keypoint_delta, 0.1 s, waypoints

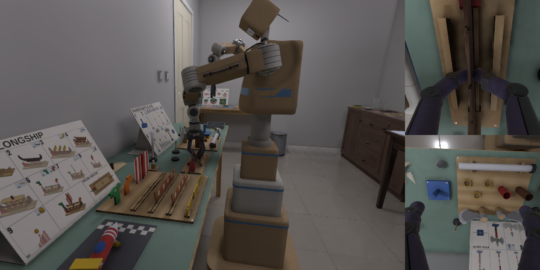R 75 109 1529, 0 100 0, -18 0 -98, 126, tips 0 -74 146, 0 74 147. L -22 394 1084, 8 100 -2, -98 9 16, 0, tips 0 8 145, 0 -9 147. Base. Camera 423, 0 25 97, 100 -2 0

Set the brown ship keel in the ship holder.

R499500500502501501502501501i500500500 L500501500480501503520498496t500512500i500489499 B500499500
